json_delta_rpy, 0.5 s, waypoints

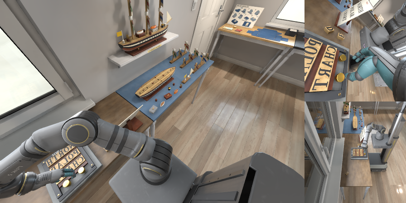R 321 299 106, 0 1 -100, -48 -88 -1, 48, tips 12 9 104, 20 70 105, 5 71 105. Base. Head -48 50. Camera -8 102 696, 43 -49 -76, -75 -67 0

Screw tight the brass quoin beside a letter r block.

{"arm": {"position": {"x": -13.8, "y": -41.7, "z": 66.6}, "rotation": {"roll": -0.5, "pitch": 0.0, "yaw": 21.5}, "grip": 0.61, "thumb": {"thumb_x": 0.4, "thumb_y": -1.1, "thumb_z": -0.4}, "index": {"index_x": -0.2, "index_y": 1.0, "index_z": -0.2}, "middle": {"middle_x": 0.2, "middle_y": -0.5, "middle_z": 0.0}}, "base": {"forward": -0.1, "left": 0.0, "turn_left": 0.0}, "head": {"pan": 0.1, "tilt": 0.0}}
